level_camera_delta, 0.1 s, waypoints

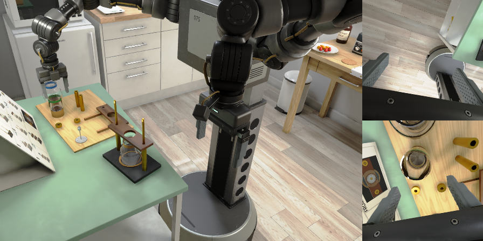R -511 681 1164, 1 100 0, 79 -1 61, 80. L 104 440 537, 0 100 0, -61 0 80, 110. Base. Camera 820, 3 57 82, 100 -5 0

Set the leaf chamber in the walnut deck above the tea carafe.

R475503519500501501500 L501500500 B500500500
